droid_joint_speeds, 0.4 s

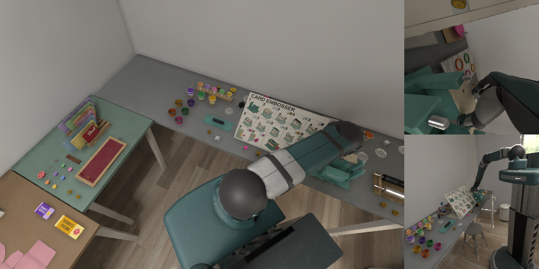R joints 90 85 60 -13 -47, 42 -731 964, -44 -33 -83, 58 -81 1, 33, tips 15 13 124, 15 79 125, 6 45 62. Torso joints 935. Base. Head -28 58. Camera 1 140 1873, 47 -25 -85, -47 -88 0

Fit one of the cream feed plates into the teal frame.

[0.00, 0.04, -0.04, 0.00, 0.00, 0.81, 0.000, 0.000, 0.000, 0.000, 0.000, 0.000, 0.000, 0.000, 0.000, 0.000, 0.000, 0.000, 0.000, 0.00, 0.00]
